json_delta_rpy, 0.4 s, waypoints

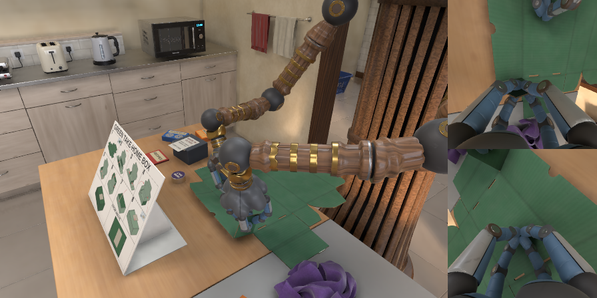R 622 -136 816, 0 56 -83, 1 -83 -56, 1, tips 0 -17 178, 12 -6 177, 0 4 172, -12 -6 177. L 695 43 871, -27 -14 -95, -65 -71 29, 5, tips 0 8 179, 10 -2 180, 0 -17 179, -18 -1 176. Base. Camera 1096 554 1487, -46 -74 -50, -85 53 -1

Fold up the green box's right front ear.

{"right": {"position": {"x": -0.6, "y": 2.1, "z": -9.5}, "rotation": {"roll": 0.0, "pitch": 0.2, "yaw": -0.1}, "grip": 0.03, "thumb": {"thumb_x": 0.0, "thumb_y": 2.2, "thumb_z": -1.6}, "index": {"index_x": -0.1, "index_y": 5.3, "index_z": 0.4}, "middle": {"middle_x": -0.3, "middle_y": 6.7, "middle_z": 3.8}, "ring": {"ring_x": 1.1, "ring_y": 5.1, "ring_z": 0.0}}, "left": {"position": {"x": -33.0, "y": -0.8, "z": -1.5}, "rotation": {"roll": -0.2, "pitch": -19.3, "yaw": 0.6}, "grip": 0.00, "thumb": {"thumb_x": 0.0, "thumb_y": -7.9, "thumb_z": -4.4}, "index": {"index_x": -15.4, "index_y": 2.3, "index_z": -9.1}, "middle": {"middle_x": 1.9, "middle_y": 14.5, "middle_z": -8.0}, "ring": {"ring_x": 5.2, "ring_y": 1.4, "ring_z": -2.7}}}
